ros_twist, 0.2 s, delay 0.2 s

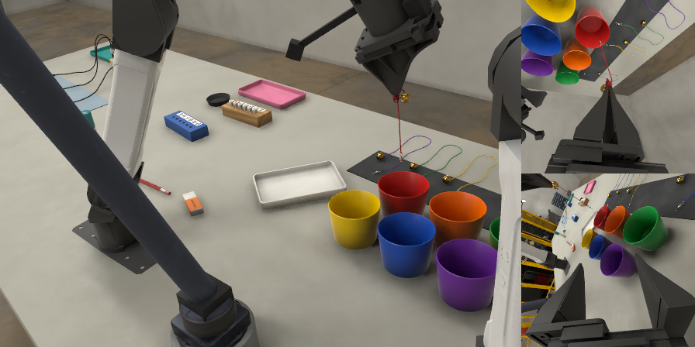R 252 -264 116, 42 84 -34, 57 -54 -62, 75. L 357 -26 215, 35 -32 -88, 92 29 26, 2. Camera -243 -375 500, 59 63 -51, 67 -73 -12

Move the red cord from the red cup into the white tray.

right_twist: {linear: {x: 0.000, y: 0.000, z: 0.000}, angular: {x: 0.00, y: 0.00, z: 0.00}}
right_gripper: {position: 0.075}
left_twist: {linear: {x: -0.012, y: 0.166, z: -0.004}, angular: {x: 0.06, y: -0.46, z: -0.18}}
left_gripper: {position: 0.000}
